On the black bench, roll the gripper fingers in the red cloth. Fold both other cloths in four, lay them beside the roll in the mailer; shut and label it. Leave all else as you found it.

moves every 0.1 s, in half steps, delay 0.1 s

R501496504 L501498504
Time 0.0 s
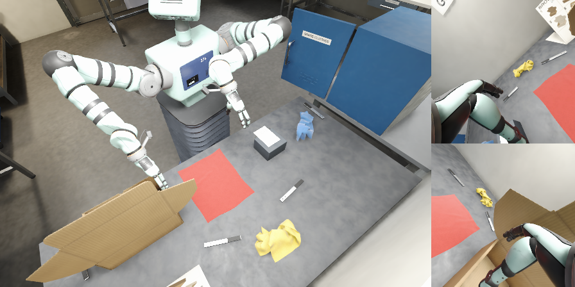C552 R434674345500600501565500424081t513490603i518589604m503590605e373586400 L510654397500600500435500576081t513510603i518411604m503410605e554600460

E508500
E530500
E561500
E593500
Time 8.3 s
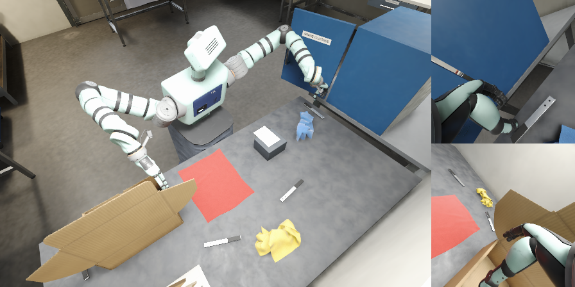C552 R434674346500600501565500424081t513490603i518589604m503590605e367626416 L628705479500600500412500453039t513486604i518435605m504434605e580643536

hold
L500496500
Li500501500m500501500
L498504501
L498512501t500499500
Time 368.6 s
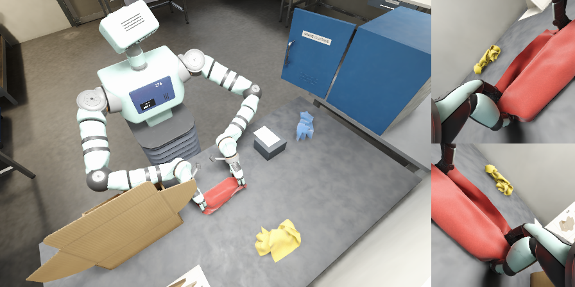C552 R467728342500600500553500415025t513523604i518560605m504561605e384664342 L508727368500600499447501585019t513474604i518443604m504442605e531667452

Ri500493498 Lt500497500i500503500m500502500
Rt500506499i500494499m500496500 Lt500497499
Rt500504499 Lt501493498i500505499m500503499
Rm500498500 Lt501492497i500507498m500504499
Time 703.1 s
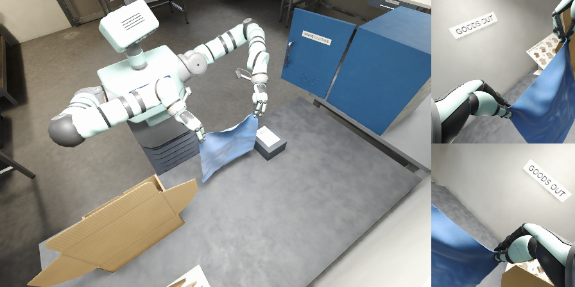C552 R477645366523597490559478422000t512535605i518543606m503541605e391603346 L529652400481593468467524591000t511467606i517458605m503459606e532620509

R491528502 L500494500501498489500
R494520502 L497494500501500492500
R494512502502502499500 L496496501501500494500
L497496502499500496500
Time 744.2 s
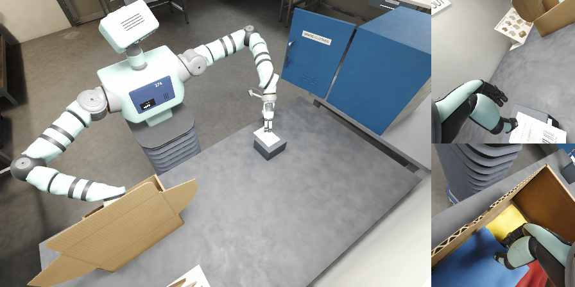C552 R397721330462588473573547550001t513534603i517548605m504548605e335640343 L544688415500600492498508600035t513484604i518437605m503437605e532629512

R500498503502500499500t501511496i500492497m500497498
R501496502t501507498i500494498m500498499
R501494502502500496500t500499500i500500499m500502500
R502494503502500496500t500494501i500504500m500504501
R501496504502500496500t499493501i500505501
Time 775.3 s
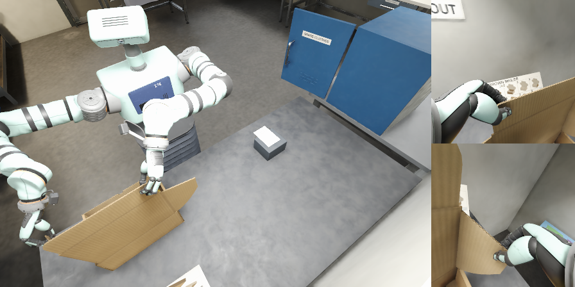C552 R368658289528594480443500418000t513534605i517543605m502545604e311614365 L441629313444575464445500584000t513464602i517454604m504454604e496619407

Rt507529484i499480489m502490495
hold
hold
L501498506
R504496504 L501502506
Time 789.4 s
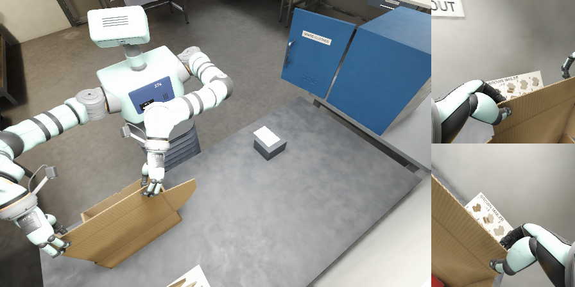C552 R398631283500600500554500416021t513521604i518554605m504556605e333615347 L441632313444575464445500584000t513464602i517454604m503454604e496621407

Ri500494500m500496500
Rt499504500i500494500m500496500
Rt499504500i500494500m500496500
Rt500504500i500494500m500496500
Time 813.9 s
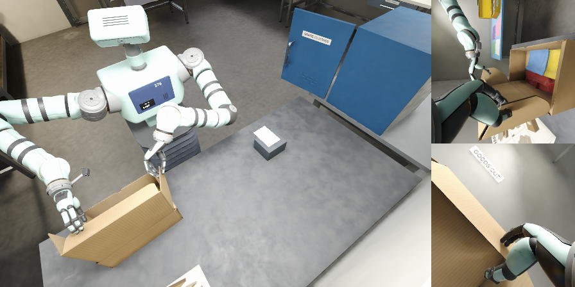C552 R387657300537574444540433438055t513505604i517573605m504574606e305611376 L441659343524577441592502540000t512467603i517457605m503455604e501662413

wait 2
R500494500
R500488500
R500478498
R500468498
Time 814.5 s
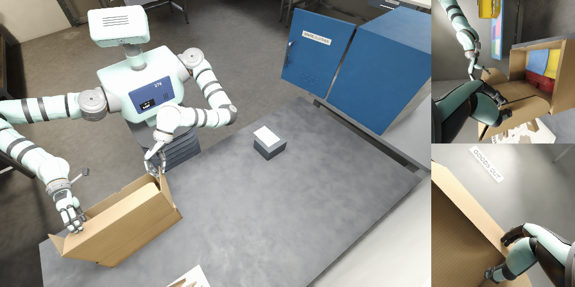C552 R387655300537574444540433438055t513505604i517573605m504573605e304611377 L441659343524577441592502540000t512467603i517457605m503455604e501662413

R500464500m499498500
R500464502m499499500
R500462502m499500500
R500462504
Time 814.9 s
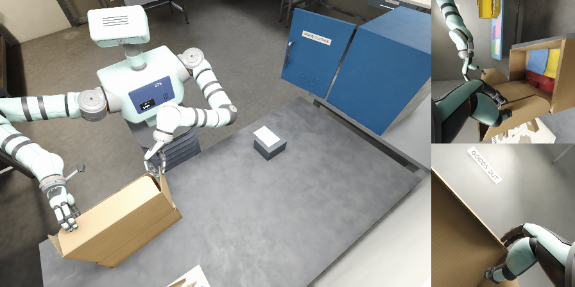C552 R387648300537574444540433438055t513505604i517573605m503572605e304609380 L441659342524577441592502540000t512467603i517457605m503455604e501662413

R497458506m500501500
R497456510
R495456509m501502500
R487460509502498500500t500498500i500502500m500503500
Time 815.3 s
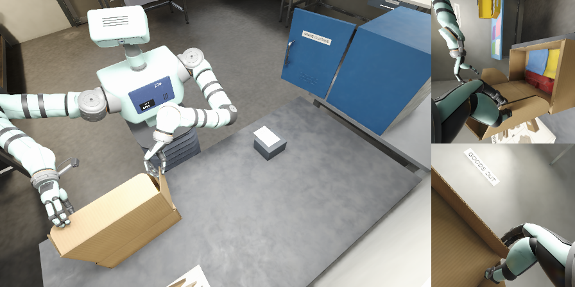C552 R386639301536574444540433437055t513505604i517573605m503572605e303606384 L440659342524577441592502540000t512467603i517457605m503455604e501662413

R470470502508492499500
R452480498516488498500t500497500i500503500m500503500
R438486495523484497500t500497500m500503500
R432490492523480497500i500502500
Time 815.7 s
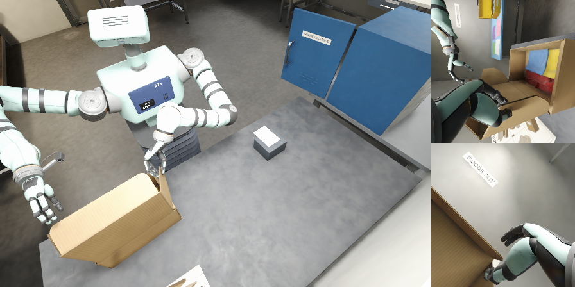C552 R378634301541579454544439434060t513503604i517576605m503576605e305597392 L440659342524577441592502540000t512467603i517457605m503455604e501662413

R432494492525478497500t500497500i500503500m500503500
R437502491527478495500t500497500m500503500
R447512486527480495500t500496500i500504500m500504500
R456524481527482497500
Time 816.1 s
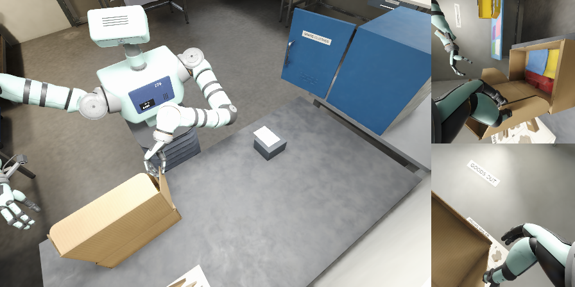C552 R364635298549584477553450432067t513500604i517579605m503579605e312591389 L441659342524577441592502540000t512467603i517457605m503455604e501662413

R467538476527482497500t500498500
R477550473527482497500t500498500i500502500m500502500
R487556470527482497500
R493556473527482497500m500502500
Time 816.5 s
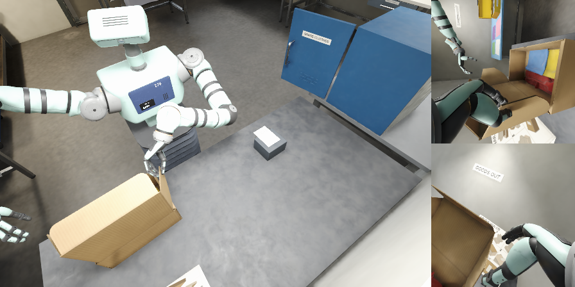C552 R358643293552585498561461431072t513497604i517582605m503581605e312598379 L440659342524577441592502540000t512467603i517457605m503455604e501662413

R490554479525484497500
R491550487521490496500
R502544500512496499500
R513538514
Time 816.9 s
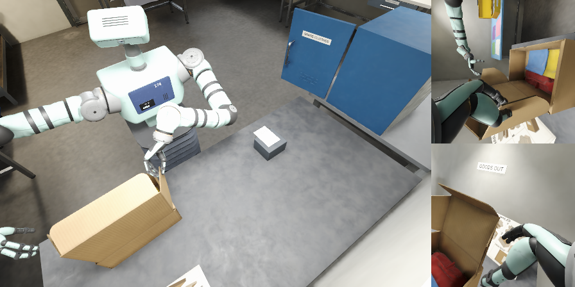C552 R356657288554581522569473432074t513496604i517583605m503583605e308625365 L440659342524577441592502540000t512467603i517457605m503455604e501662413

R517530524e491508507
R517524526e493498507
R510516521e498492504
R504508515
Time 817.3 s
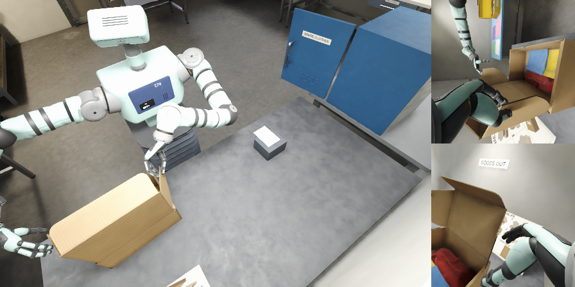C552 R359664292553582523569474432074t513496604i517583605m503583605e306624367 L441659343524577441592502540000t512467603i517457605m503455604e501662413

R503502508
R501498506
hold
hold
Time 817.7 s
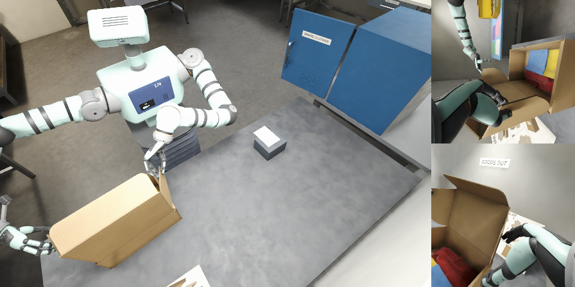C552 R360665293553582523569474432074t513496604i517583605m503583605e306623368 L440659342524577441592502540000t512467603i517457605m503455604e501662413

hold
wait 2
R499494506
hold
hold
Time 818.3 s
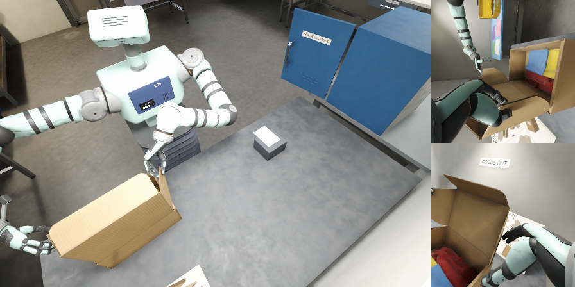C552 R360665293553582523569474432074t513496604i517583605m503583605e306623368 L440659342524577441592502540000t512467603i517457605m503455604e501662413

L500496504500498500500
R501496506 L498496502500496500500
R505496509 L494496501500494500500
R507496513 L490496501500492500500e493488493
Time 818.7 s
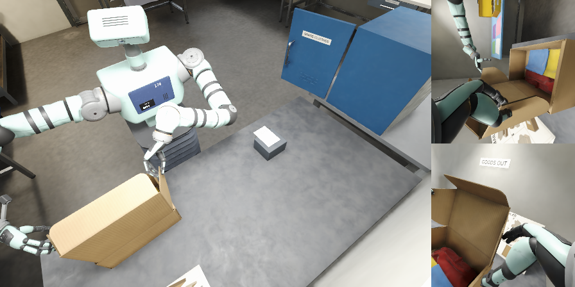C552 R360665293553582523569474432074t513496604i517583605m503583605e306623368 L440659342526577442590502543000t512467603i517457605m503455604e500662412

R506496517 L488496499500490498500e495480489
R508494521500498500500 L486496498500486498500e491474487
R511496523 L482496496500484498500e488472484
R513494524 L481494494500484498500e484470482
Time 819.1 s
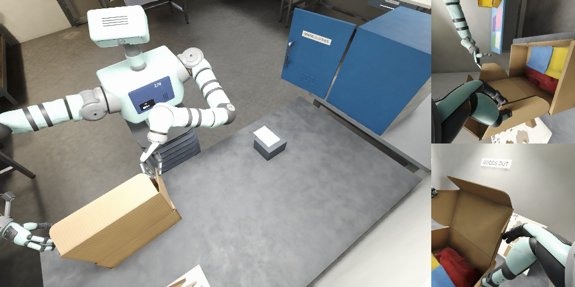C552 R362665296553582523570474433074t513496604i517583605m503583605e308616369 L437659341532577445586501551000t512467603i517457605m503455604e498657410

R513496524i501500500 L483496492500484498500e480470482
R516496522 L483496492500484498500e480470484
R514496520 L483496494500482498500e480470486
R512496518i501500500e512480501 L485496494500484500500e481472488
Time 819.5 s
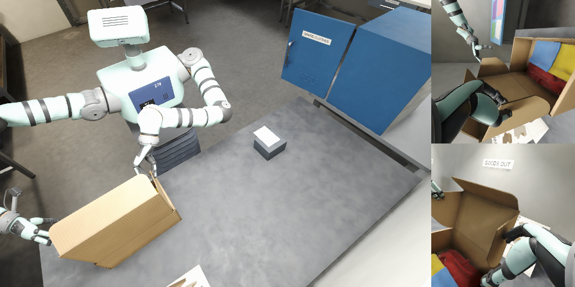C552 R365665300553582523569474433075t513496604i518583605m503583605e311608370 L433659339540577451578499562000t512467603i517457605m503455604e494650406

R510494515e510482501 L489494495500488500500e485474490
R511496513500500500500e504494502 L492496497500492498500e491476493
R509494511 L494496499500496500500e493478493
L498496502500498500500
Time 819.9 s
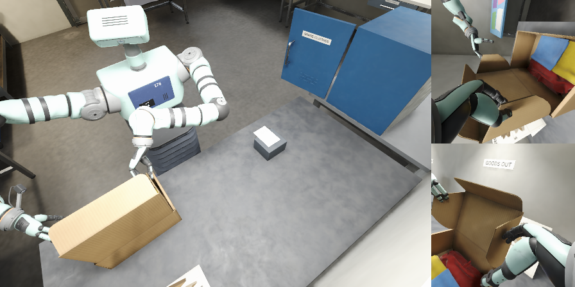C552 R367665302553582523569474433075t513496604i518583605m503583605e313605370 L431659337544577454574499568000t513467603i517457605m503455604e492645404

hold
hold
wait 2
R497498508 L497498506498500498500
R495500511 L493500509495498495500
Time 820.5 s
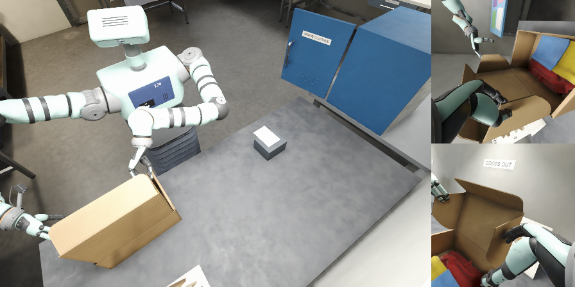C552 R367665302553582523569474433075t513496604i518583605m503583605e313605370 L431659337544577454573499568000t513467603i517457605m503455604e492644404

R494502515 L488504513493498495500
R492504519 L484506516489498493500
R489508521 L482510520485498490500t503477489i498518490
R487512523i500501500 L481514522483498488500
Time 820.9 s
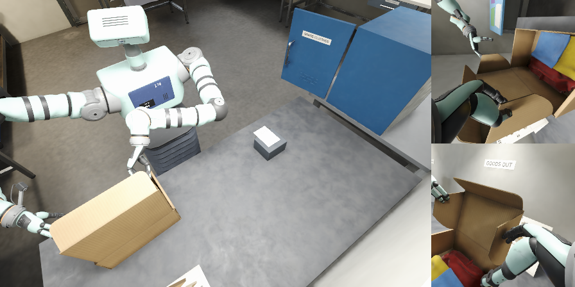C552 R365667305553582523569474433075t513496604i518583605m503583605e314603371 L428661340549570448572501569000t513467603i518457605m503456604e490646404

R487512525 L481516524483498488500
R487512523i499500500 L483518524483500488500
R489514521 L485520522485500488500
R489516521 L487520523485500488500
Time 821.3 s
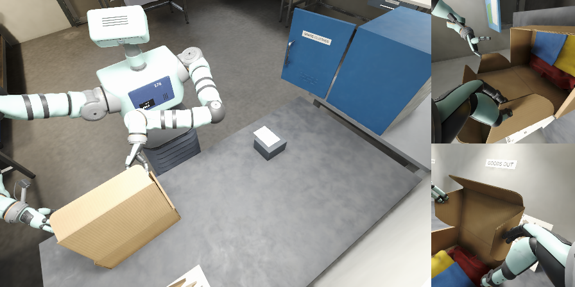C552 R362670309553582523569474433075t513496604i518583605m503583605e314601373 L425664344555559441572503570000t513467603i518457605m503456604e488648404

R489516521 L487522521483500488500
R490516519 L488524519483500488500
R492514515 L492522517485500488500
R494512513i501501500 L494518513489500491500
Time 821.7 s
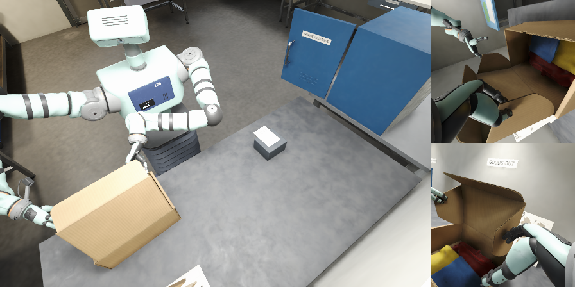C552 R360674312553582523569474433075t513496604i517583605m503583605e313601373 L422668348560546434572505569000t513467603i518457605m503456604e486652404

R495508509i501501500 L497514510493498493500m501504498
R497504506 L499510506495498495500
R500502504 L500506502
L502504500500500498500
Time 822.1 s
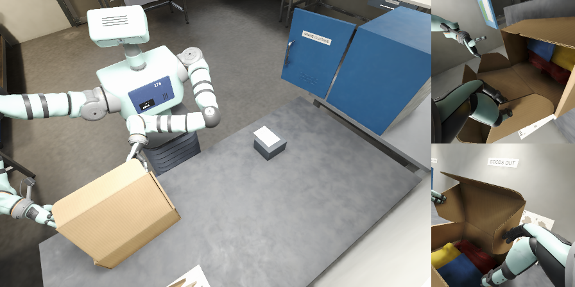C552 R359677314553582523569474433075t513496604i518583605m503583605e313602373 L420671350562540432572506569000t513467603i518457605m504456604e483655404

Ri501500500
R502496502
hold
hold
hold
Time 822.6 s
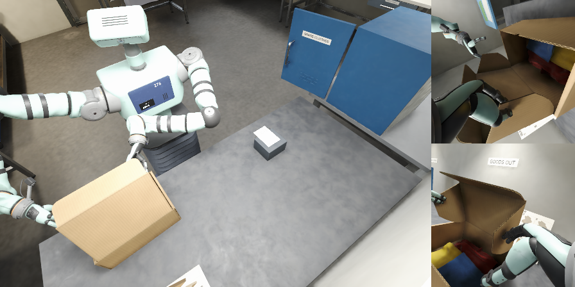C552 R359677314553582523569474433075t513496604i518583606m503583605e313602373 L420671350562539432572506569000t513467603i518457605m504456604e483655404

R502498500
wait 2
Ri500501499
hold
R502498502 L502502500500500500500
